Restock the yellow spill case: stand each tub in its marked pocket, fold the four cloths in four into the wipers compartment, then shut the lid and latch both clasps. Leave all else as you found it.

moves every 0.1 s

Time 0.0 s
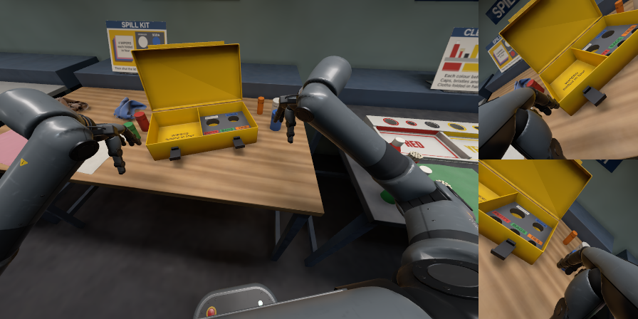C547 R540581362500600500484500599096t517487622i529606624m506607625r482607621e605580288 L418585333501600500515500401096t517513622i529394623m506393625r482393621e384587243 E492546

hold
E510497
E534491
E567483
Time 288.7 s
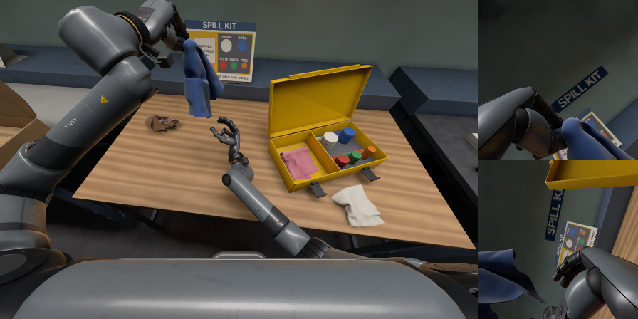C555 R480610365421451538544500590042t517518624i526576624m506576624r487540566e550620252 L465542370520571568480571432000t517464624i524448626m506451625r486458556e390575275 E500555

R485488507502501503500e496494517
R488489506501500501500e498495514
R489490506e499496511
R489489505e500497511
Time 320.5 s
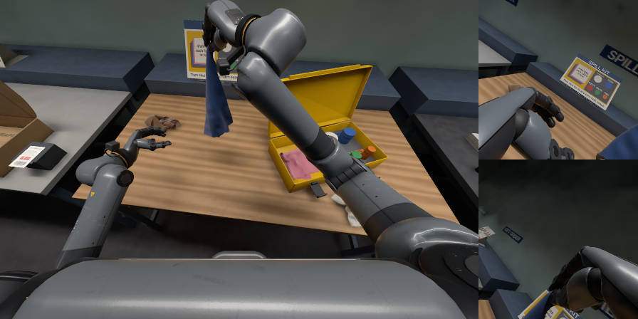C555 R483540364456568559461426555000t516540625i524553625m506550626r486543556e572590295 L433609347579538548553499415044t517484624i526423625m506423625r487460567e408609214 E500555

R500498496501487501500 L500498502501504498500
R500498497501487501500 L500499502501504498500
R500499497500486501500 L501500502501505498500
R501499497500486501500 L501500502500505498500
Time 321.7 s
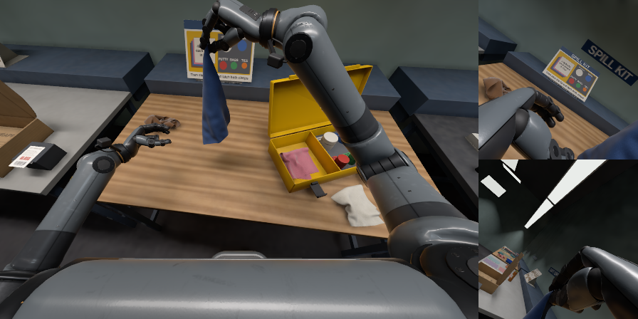C555 R482539358428564528441423523000t516540624i524553625m506550626r486543556e587580296 L434608349590530533535498406044t517484624i526423625m506423625r487460567e394599221 E500555

R500500495500486501500 L500499502501504498500
R500500494499486501500 L501500502501504498500
R500501494499487501500 L501500502501505498500
R500501495500487501500 L500499502500505498500
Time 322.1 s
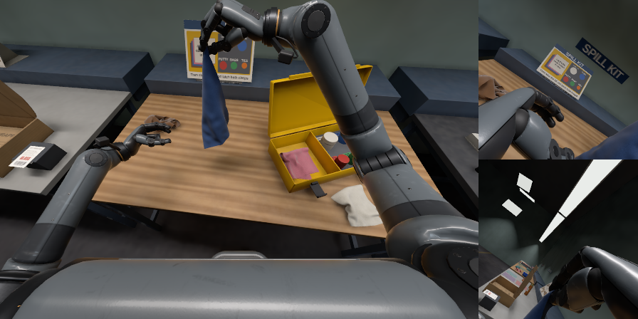C555 R482539355423563511438422510000t516540624i524553625m506550626r486543556e584580297 L434608350593527526528498404044t517484624i526423625m506423625r487460567e394600224 E500555

R499500495500486501500 L500499502500505498500
R499500495499486501500 L500500502501505498500
R499500495499487501500 L501499502501505498500
R499500495500487501500 L501500501501504499500
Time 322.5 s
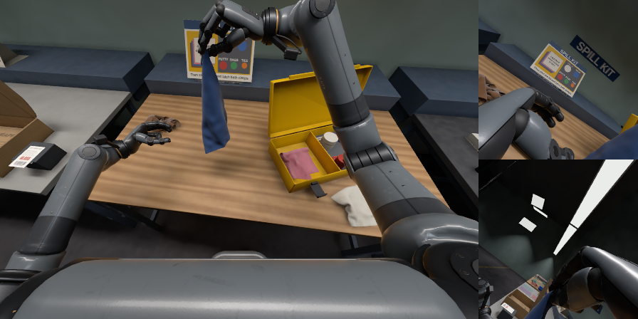C555 R481539353421561495439421498000t516540624i524553625m506550626r486543556e578579300 L434608351595523520520498402044t517484624i526423625m506423625r487460567e395602228 E500555

R500500495500486501500 L501499502501504499500
R499501495500486501500 L501499502500504498500
R499500495500487501500 L500499502500504498500
R499500495499487501500 L500500501501504498500
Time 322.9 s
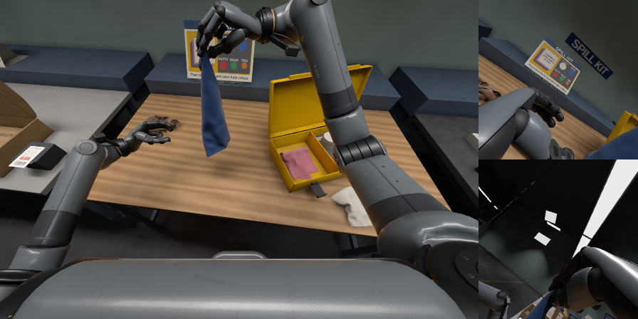C555 R481539350423560479442420485000t516540624i524553625m506550626r486543556e572577303 L435607352597521514515499401044t517484624i526423625m506423625r487460567e396603231 E500555

R499501495499487501500 L500499501501504499500
R499501495500487501500 L501499501501504499500
R499500495500487501500 L501500501500503499500
R499500495500487501500 L501500501500502499500
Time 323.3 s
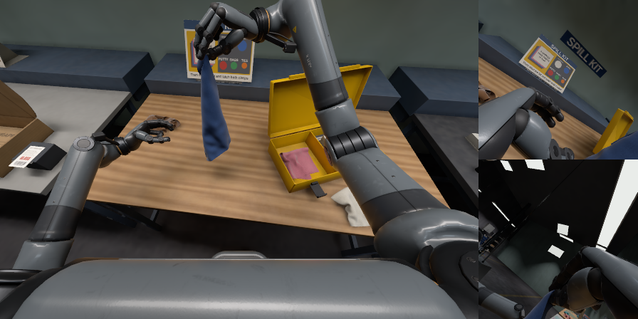C555 R481539347427558464448419475000t516540624i524552625m506550626r486543556e565573306 L435607352598519509509499400044t517484624i526423625m506423625r487460567e397604234 E500555

R498500495500487500500 L500499501501502499500
R498500495500488500500 L500500501500502499500
R499500496500490501500 L500500501500502499500
R500500497500493501500
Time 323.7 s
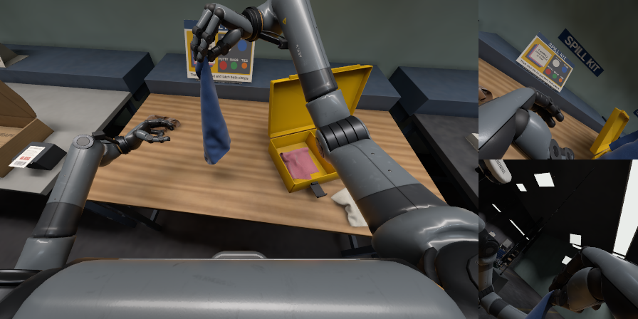C555 R480539345434557452454418466000t516540624i524552625m506550626r486543556e559568308 L435607352598518506506500400044t517484624i526423625m506423625r487460567e397604236 E500555

R500500498500496500500
hold
hold
hold
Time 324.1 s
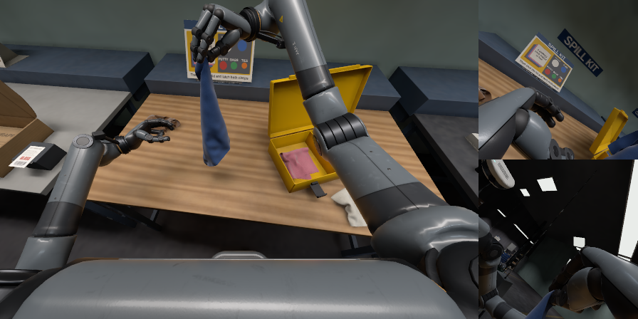C555 R480539344436557449455418464000t516540624i524552625m506550626r486543556e557567309 L435607353598518506506500400044t517484624i526423625m506423625r487460567e397604236 E500555

hold
hold
R500500500500499500500
hold
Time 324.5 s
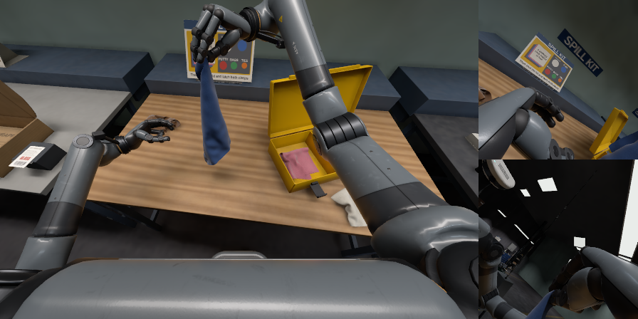C555 R480539344436557449455418464000t516540624i524552625m506550626r486543556e557567309 L435607352598518506506500400044t517484624i526423625m506423625r487460567e397604236 E500555

hold
hold
hold
hold
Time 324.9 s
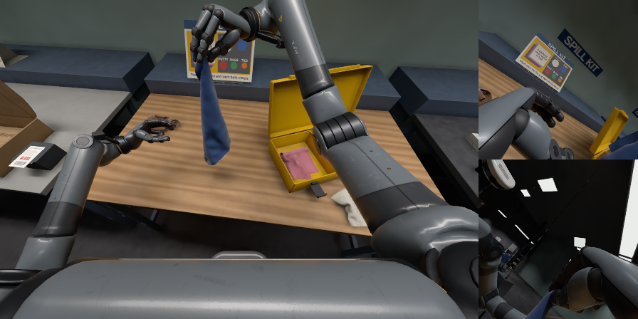C555 R480539344436557449455418464000t516540624i524552625m506550626r486543556e557566309 L435607352598518506506500400044t517484624i526423625m506423625r487460567e397604236 E500555

hold
hold
hold
hold
hold
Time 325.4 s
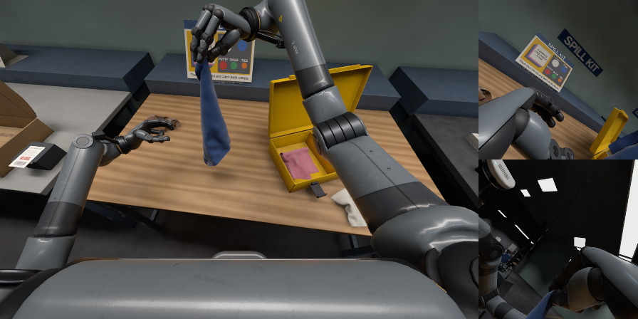C555 R480539344436557449455418464000t516540624i524552625m506550626r486543556e557566309 L435607352598518506506500400044t517484624i526423625m506423625r487460567e397604236 E500555

hold
hold
hold
hold
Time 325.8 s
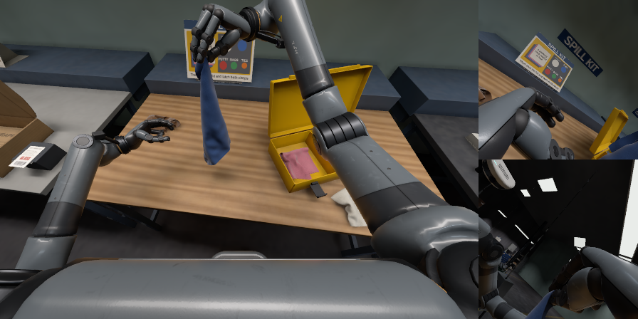C555 R480539344436557449455418464000t516540624i524552625m506550626r486543556e557566309 L435607352598518506506500400044t517484624i526423625m506423625r487460567e397604236 E500555

hold
hold
hold
hold
hold
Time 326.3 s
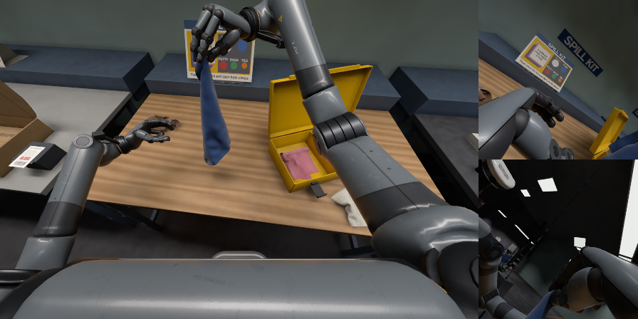C555 R480539344436557449455418464000t516540624i524552625m506550626r486543556e557566309 L435607352598518506506500400044t517484624i526423625m506423625r487460567e397604236 E500555

hold
hold
hold
hold
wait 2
